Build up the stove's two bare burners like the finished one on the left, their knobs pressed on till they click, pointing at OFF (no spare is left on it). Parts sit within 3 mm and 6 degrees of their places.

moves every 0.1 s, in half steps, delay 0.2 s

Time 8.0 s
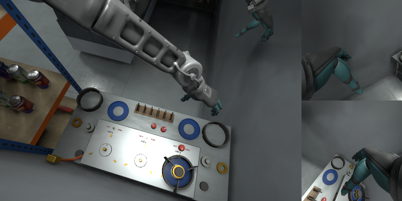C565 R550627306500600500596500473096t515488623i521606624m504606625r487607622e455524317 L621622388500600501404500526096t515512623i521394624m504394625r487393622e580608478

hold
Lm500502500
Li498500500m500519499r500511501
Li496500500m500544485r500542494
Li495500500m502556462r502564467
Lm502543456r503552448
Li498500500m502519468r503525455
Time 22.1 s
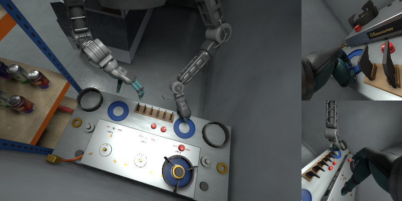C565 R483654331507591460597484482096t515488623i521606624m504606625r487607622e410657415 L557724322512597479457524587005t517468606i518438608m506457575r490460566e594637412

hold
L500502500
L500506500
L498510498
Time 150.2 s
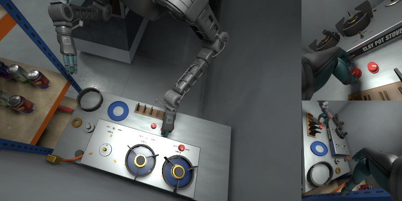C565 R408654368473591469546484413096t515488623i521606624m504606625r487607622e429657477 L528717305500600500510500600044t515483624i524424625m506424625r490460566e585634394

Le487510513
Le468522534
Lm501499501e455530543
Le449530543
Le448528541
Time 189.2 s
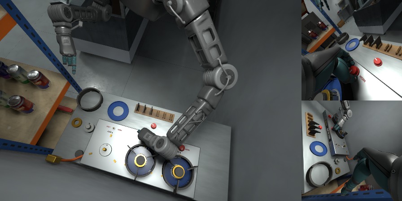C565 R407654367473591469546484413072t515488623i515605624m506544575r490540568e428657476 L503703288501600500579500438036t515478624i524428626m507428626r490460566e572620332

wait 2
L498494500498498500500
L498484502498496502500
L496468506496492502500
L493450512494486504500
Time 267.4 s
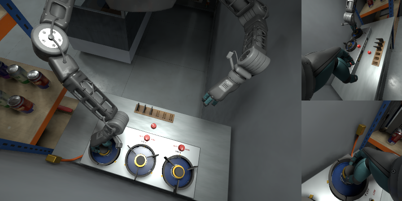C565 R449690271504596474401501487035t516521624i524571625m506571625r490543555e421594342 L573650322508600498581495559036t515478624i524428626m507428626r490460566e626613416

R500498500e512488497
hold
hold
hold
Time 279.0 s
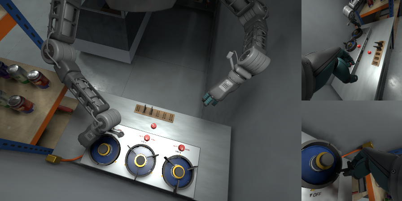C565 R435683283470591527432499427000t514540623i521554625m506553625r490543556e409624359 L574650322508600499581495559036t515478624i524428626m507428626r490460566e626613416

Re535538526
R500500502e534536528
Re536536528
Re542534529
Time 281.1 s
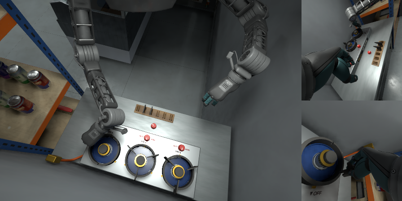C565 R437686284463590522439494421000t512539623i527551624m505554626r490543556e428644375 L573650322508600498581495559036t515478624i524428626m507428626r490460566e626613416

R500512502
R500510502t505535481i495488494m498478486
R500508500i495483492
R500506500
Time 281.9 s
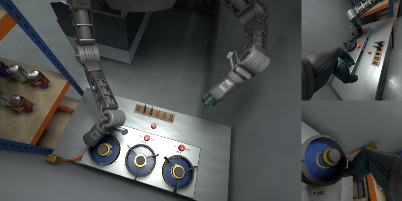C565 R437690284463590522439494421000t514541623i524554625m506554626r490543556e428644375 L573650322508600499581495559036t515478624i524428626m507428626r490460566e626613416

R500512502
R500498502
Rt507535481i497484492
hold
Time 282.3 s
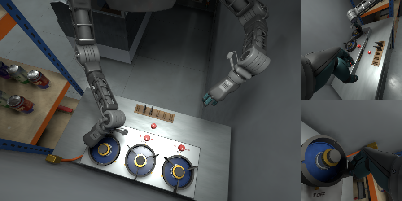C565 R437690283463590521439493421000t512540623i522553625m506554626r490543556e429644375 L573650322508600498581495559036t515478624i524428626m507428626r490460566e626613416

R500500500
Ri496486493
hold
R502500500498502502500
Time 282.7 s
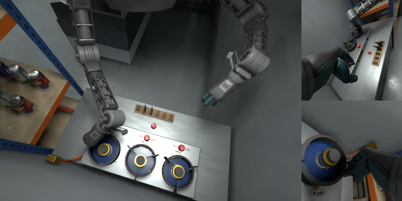C565 R437690284463590522439494421000t514540623i525553625m506554626r490543556e428644375 L573650322508600499581495559036t515478624i524428626m507428626r490460566e626613416

R502498502494506506500
R502496504492508508500
R502494504492510508500
R500494502494508508500
R500496500496504506500
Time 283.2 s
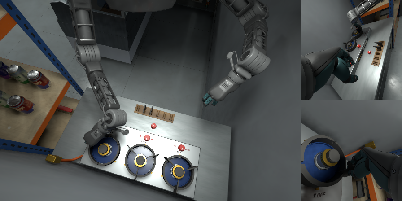C565 R437689284461590520436489424000t514540623i525553625m506554626r490543556e429644375 L574650322508600499581495559036t515478624i524428626m507428626r490460566e626613416

R498498500498502502500
R498500498
R498502498t507535481
R500504500
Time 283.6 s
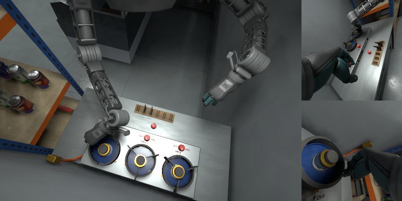C565 R437688285458589518434484427000t514540623i525553625m506554626r490543556e430644375 L574650322508600499581495559036t515478624i524428626m507428626r490460566e626613416

R500504500
R500504500
R502504500
R502504500
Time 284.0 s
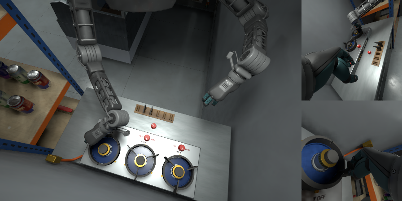C565 R437689284458589518433484427000t515540623i525553625m506554625r490543556e430644375 L574650322508600499581495559036t515478624i524428626m507428626r490460566e626613416

R500506500
R500508500i494485493
R500510500
R500510500i496483491
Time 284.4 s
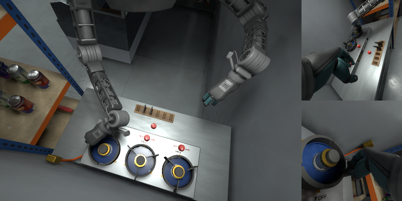C565 R437690284458589518433484427000t515540623i525553625m506554625r490543556e431644375 L574650322508600499581495559036t515478624i524428626m507428626r490460566e626613416

R498508500t506534481i499478488
R500500500
R500496502
Ri496482491
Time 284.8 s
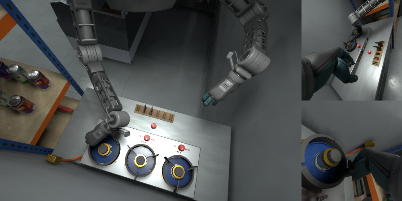C565 R437692284458589518433484427000t515540623i519554625m506553625r490543556e431644375 L574650322508600498581495559036t515478624i524428626m507428626r490460566e626613416

Rt504535481i496484493
hold
Ri494486493
R500500500t505536480i492489495
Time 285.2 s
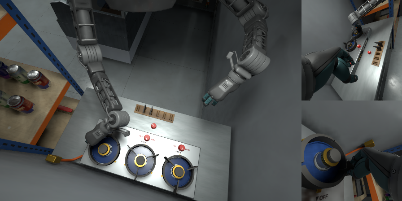C565 R437692284458589518433484427000t517539624i526553625m506553625r490543556e431644375 L573650322508600499581495559036t515478624i524428626m507428626r490460566e626613416

R500502500
R500504500t505536480i494486493
R498504500t505535481i495482491m499480487
hold
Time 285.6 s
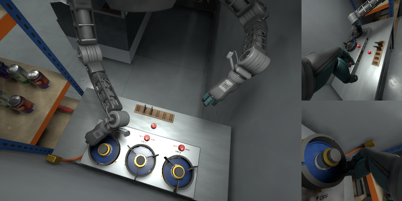C565 R437692284458589518433484427000t516540624i525554625m506553625r490543556e431644375 L574650322508600499581495559036t515478624i524428626m507428626r490460566e626613416

hold
R500502502500498500500
R500502502500494502500i496481490m500481488
R500500502500492502500
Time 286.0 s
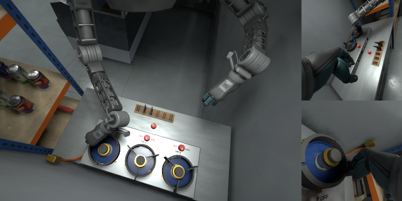C565 R437692284458589518433484427000t515540623i523554625m505553625r490543556e431644375 L574650322508600498581495559036t515478624i524428626m507428626r490460566e626613416

R500500502500492500500
R500500500t505535481i494484493
R500500500500498500500
Rt505536480i493486493
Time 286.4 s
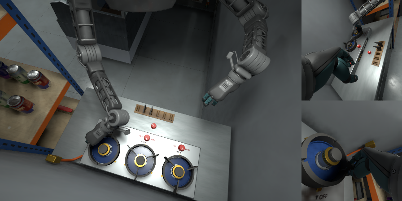C565 R437692285457589516437483424000t516539624i527552624m505553625r490543556e429645377 L573650322508600498581495559036t515478624i524428626m507428626r490460566e626613416

hold
Rt504528487i494489495m500485491
Rt501510497i499496499m500495498
Rt500499500i502500500m500501500
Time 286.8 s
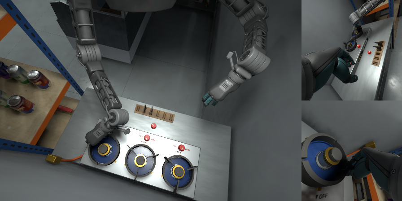C565 R437692285457589516438483423000t515539624i526553625m505553625r490543556e429645377 L574650322508600499581495559036t515478624i524428626m507428626r490460566e626613416

Rt500497500i502502500m500503500
Rt500495499i502504499m500505499
Rt500492499i501510499m500509499r500498504
Rt500493500i498509500m501508500r500499505
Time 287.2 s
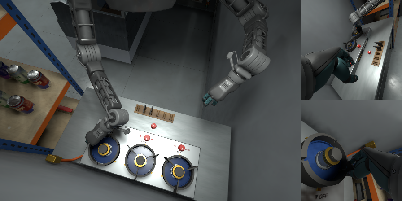C565 R437692285457589516438483423003t516537624i528554625m505555626r490543556e429645377 L573650322508600498581495559036t515478624i524428626m507428626r490460566e626613416

Rt500496501i497506501m501505501r500499505
Ri497501501r500499506
Ri497500500
Rt500501500r500499504
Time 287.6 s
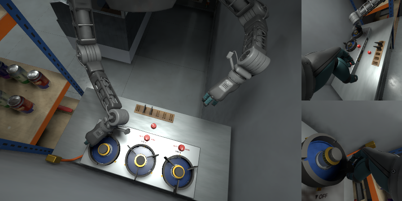C565 R437692284457589515438483423019t515529624i527564625m506563625r490542560e429645377 L573650322508600498581495559036t515478624i524428626m507428626r490460566e626613416

hold
hold
hold
hold
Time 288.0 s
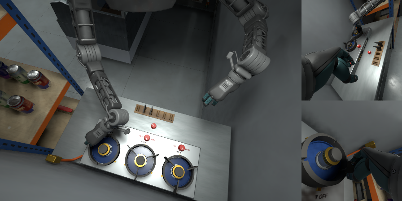C565 R437692284457589515438483423019t515530624i524564625m506564626r490540565e429645377 L573650322508600498581495559036t515478624i524428626m507428626r490460566e626613416

hold
hold
hold
hold
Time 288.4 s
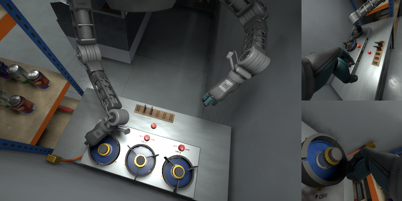C565 R437692284457589515438483423018t515530624i524564625m506564626r490540566e429645377 L573650322508600498581495559036t515478624i524428626m507428626r490460566e626613416

hold
hold
hold
hold
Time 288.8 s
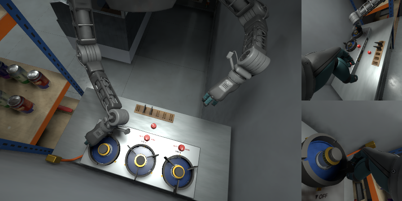C565 R437692284457589515438483423018t515530624i524564625m506564626r490540566e429645377 L573650322508600498581495559036t515478624i524428626m507428626r490460566e626613416

hold
hold
R500488500t500498500i500502500m500502499
R500476500
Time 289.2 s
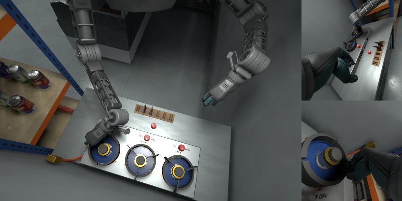C565 R437692284457589515438483423018t515530624i524564625m506564626r490540566e429645377 L573650322508600498581495559036t515478624i524428626m507428626r490460566e626613416

R498464500m500501500
R498458500
R500460500
R500468500
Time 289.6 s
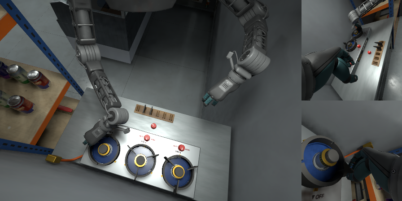C565 R437688285457589515438483423022t515528624i524565625m506565625r490540566e428645377 L574650322508600498581495559036t515478624i524428626m507428626r490460566e626613416

R500484500
R500496500
hold
hold
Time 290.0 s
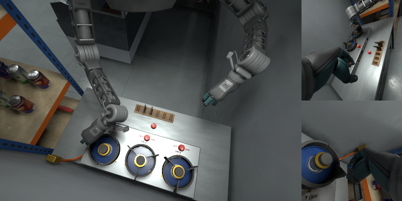C565 R437681285457589515438483423022t515528624i524566625m506565625r490540566e427645376 L573650322508600498581495559036t515478624i524428626m507428626r490460566e626613416

hold
Re518506507
Re531510514
hold
hold
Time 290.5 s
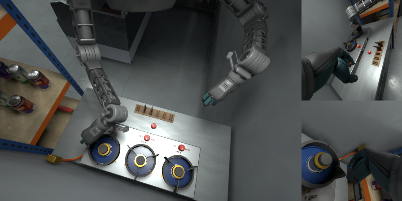C565 R437681284457589515438483423022t515528624i524566625m506565625r490540566e429645377 L573650322508600498581495559036t515478624i524428626m507428626r490460566e626613416

hold
Re508502504
Re519504509
hold
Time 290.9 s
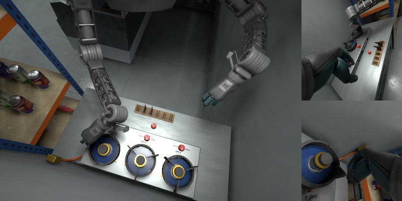C565 R437681284457589515438483423022t515528624i524566625m506565625r490540566e431646378 L573650322508600498581495559036t515478624i524428626m507428626r490460566e626613416

R500500500
hold
hold
hold
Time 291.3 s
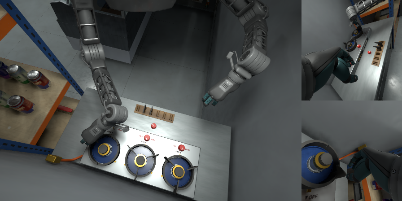C565 R437681284457589515438483423022t515528624i524566625m506565625r490540566e434646379 L573650322508600498581495559036t515478624i524428626m507428626r490460566e626613416

R504502504500494498500
R509504511498486498500
R519506519498474496500e466520532
R529508526498464492500e438518534
R536512530499452488500e421514541
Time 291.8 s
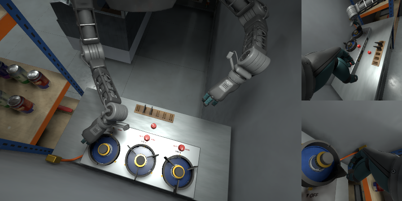C565 R438681285457589513442483420022t515528624i524566625m506565625r490540566e433648382 L573650322508600498581495559036t515478624i524428626m507428626r490460566e626613416

R540516536499444486500e436518560
R544516541501440486500
R546516541503440486500
R542514537503440486500
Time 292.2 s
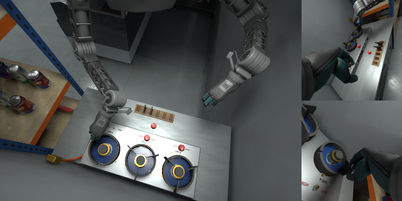C565 R446684291462593498471486405022t515528624i524566625m506565625r490540566e419652391 L573650322508600498581495559036t515478624i524428626m507428626r490460566e626613416

R542516535505440486500
R542516537507440486500
R544516535509440488500
R546516535511442489500
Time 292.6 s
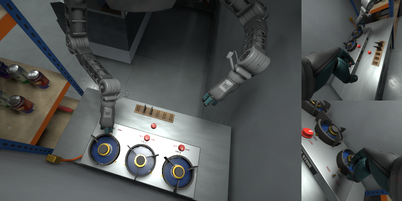C565 R456688300476596486515489402022t515528624i524566625m506565625r490540566e407652402 L573650322508600499581495559036t515478624i524428626m507428626r490460566e626613416

R548518537511442491500
R554520541510444493500
R561524546512448493500
R571526552512450495500
